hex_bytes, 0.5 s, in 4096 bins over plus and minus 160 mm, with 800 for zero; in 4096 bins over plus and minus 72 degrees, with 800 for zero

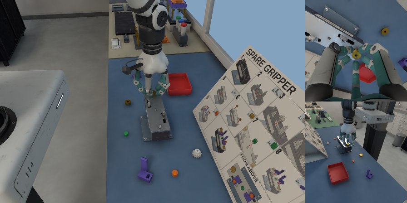R -1 439 590, 1 100 0, 23 0 97, 31, tips 0 -24 146, 22 -7 147, 14 19 147, -14 18 146, -22 -7 146. Camera 548, 0 64 77, 100 0 0

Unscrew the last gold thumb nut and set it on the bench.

8037FA803801803E51CDA800800800800800800800800800800800800800800800
